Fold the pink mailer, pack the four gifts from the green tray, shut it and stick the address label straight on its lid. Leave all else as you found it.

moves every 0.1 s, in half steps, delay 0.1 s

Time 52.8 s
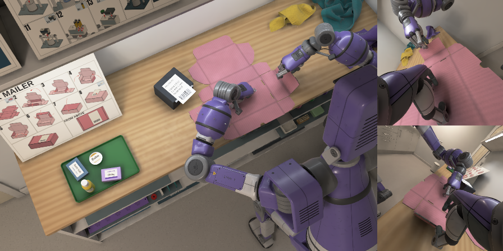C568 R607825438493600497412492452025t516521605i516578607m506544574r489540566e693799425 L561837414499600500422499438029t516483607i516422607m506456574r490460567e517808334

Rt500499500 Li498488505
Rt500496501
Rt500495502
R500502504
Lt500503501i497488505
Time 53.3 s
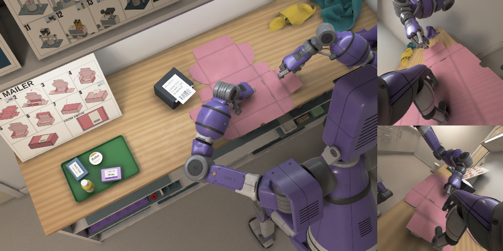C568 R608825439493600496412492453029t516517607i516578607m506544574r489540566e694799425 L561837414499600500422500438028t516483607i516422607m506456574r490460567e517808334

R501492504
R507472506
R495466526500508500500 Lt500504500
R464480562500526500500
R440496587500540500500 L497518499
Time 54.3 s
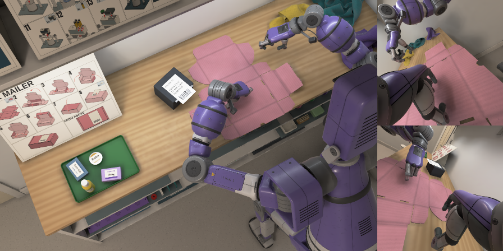C568 R588819470492600499400492501030t516516607i516578607m506544574r489540566e672792431 L552831410500600500420500441036t516485607i514412612m506456574r490460567e514804329

R465498548504526500500 L395496458502512495500i502510496e478478444
R484500524 L394500456504512494500e482480449
L394500456504510494500
L397502457502510495500
R500502500500500500500 L408510464502510495500
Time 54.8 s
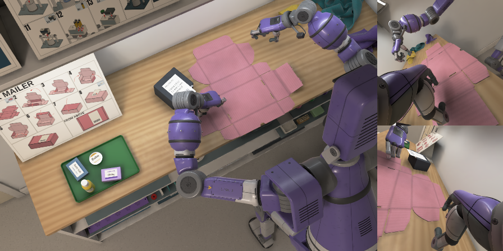C568 R583819476492600501401491512030t516516607i516578607m506544574r489540566e667791431 L523831398506600504414507449030t515484607i516422608m506456574r490460567e510800317

L439528477501508497500
L467532487500504500500
L490520496
hold
hold
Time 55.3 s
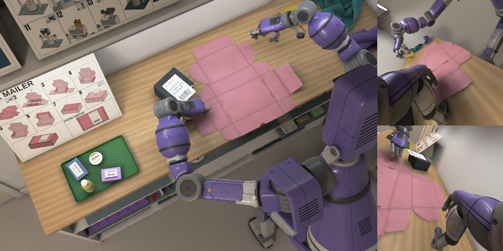C568 R583819476492600501401492512030t516516607i516578607m506544574r489540566e667791431 L515836395508600504412509452030t515484607i516422608m506456574r490460567e510801316

L500500500
hold
hold
R502500499
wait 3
L503508503499500498500
L508514503
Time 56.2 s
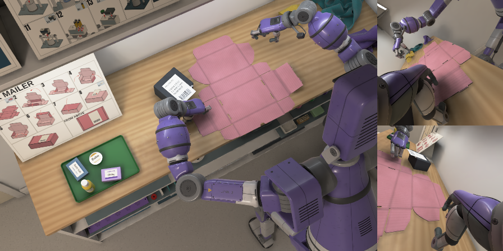C568 R583819476492600501401492512030t516516607i516578607m506544574r489540566e667791431 L515836395507600504413509452030t515484607i516422608m506456574r490460567e510801316

L510512504
L511504506
L516502509t501500500
L519502510
L522502513
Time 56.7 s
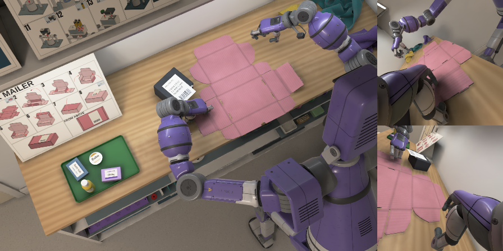C568 R583819476492600501401492512030t516516607i516578607m506544574r489540566e667791431 L518837396508600504413509452030t516484607i516422608m506456574r490460567e511802317

L527502513
L530502516
L533502517
L531502518
L527502515e502500510
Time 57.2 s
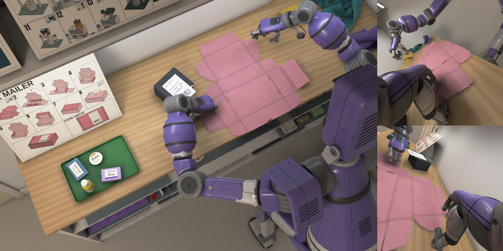C568 R583819476492600501401492512030t516516607i516578607m506544574r489540566e667791431 L525837400508600504413509452030t516484607i516422608m506456574r490460567e512804320

L522502513
L517502510t499500500
L508500503
L497496499
L491486495
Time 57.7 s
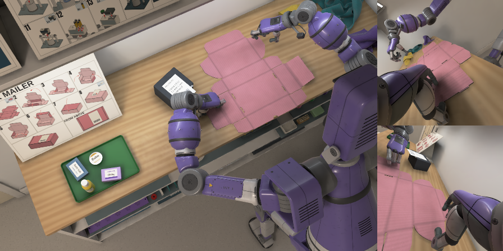C568 R583819476492600501401492512030t516516607i516578607m506544574r489540566e667791431 L529837402508600504413509452030t516484607i516422608m506456574r490460567e512804321

R499500498 L489478494
L492484497
hold
hold
hold
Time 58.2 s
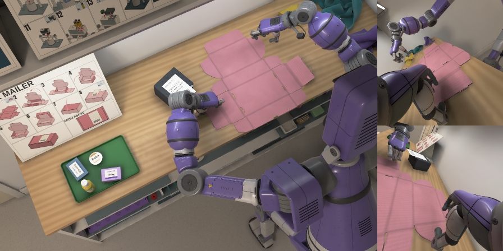C568 R583819476492600501401492512030t516516607i516578607m506544574r489540566e667791431 L528834402508600504413509452030t515484607i516422608m506456574r490460567e512803321

R505514507 L504492520500490500500
R510532513500498500500 L510486546498476501500
R506554510 L518490577496458501500
R502570506 L523496601496446501500
R500566500 L526498613497440503500
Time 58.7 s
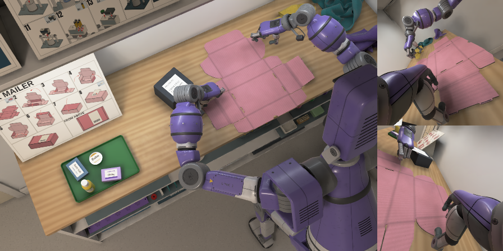C568 R584829478492600501401492511030t516516607i516578607m506544574r489540566e667796430 L531832416507600503429507430030t515484607i516422608m506456574r490460567e514803329

R500552500 L527500616497438503500
R500528500 L527500616497436503500
L526500614499438503500
L526498614499438503500e548482587
L526500614497438503500e559472593
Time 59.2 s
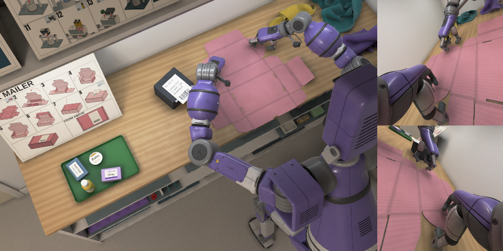C568 R584836478492600501401492511030t516516607i516578607m506544574r489540566e667799429 L537832447503600501478502402030t515484607i516422608m506456574r490460567e524800351

L524500615498438505500
L526502614498440505500
L520510587500452504500
L514520557501468504500
L505524528501482502500
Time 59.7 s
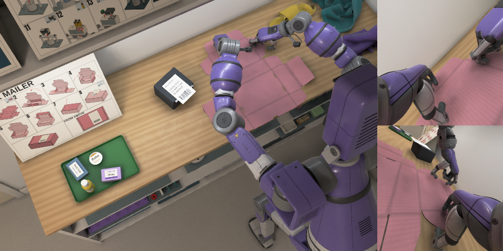C568 R585836478492600501401492511030t516516607i516578607m506544574r489540566e667799429 L543834472501600500524499403030t515484607i516422608m506456574r490460567e545792374

L502524510
L500522500
L499520498498500501500
L499522496496500500500t501500500
L499526496i500501501
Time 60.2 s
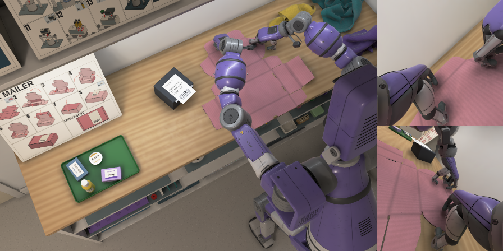C568 R585836477492600501401491511030t516516607i516578607m506544574r489540566e667799429 L543837473501600499527499404030t515483607i516421607m506456574r490460567e548793375

L499526496496500500500
Lt501501500
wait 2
Li500502502
R499502503
hold
R498502505
Li500502502
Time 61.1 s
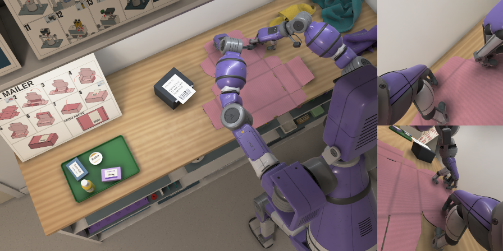C568 R585836478492600501401491511030t516516607i516578607m506544574r489540566e667799429 L543837473501600499527499404030t515484607i516422607m506456574r490460567e549792376

R499502503 Li500502503
Lt502501501
hold
R496510501 Lt502501500
R494518502
R494514502
R494506502 L500528496
